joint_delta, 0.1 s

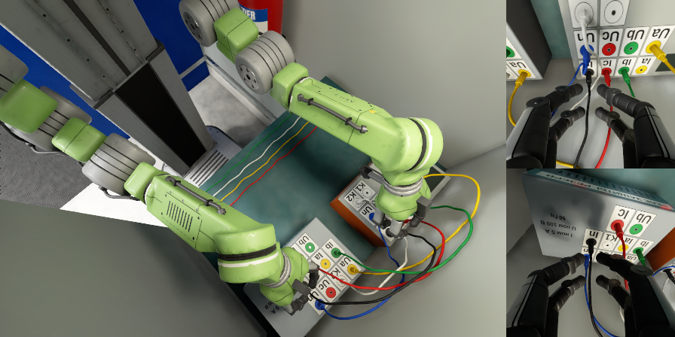R joints -10 -6 77 42 28 -102 -56, 646 -119 188, 48 2 -88, -11 99 -4, 14, tips 18 -15 147, 18 16 147, -18 15 147, -18 -15 147. L joints -6 19 53 38 28 -94 -66, 734 128 187, 52 -5 -85, 17 98 5, 18, tips 19 16 146, 18 -19 148, -18 -15 147, -18 15 147. Torso joints 742. Base. Camera 542 -99 746, -24 19 -95, 76 65 -6

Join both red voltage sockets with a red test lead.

R496543538461541398483502t500498500i500501500m500502500r500498500 L500539532471538403470498t500501500i500503499m500498500r500502500
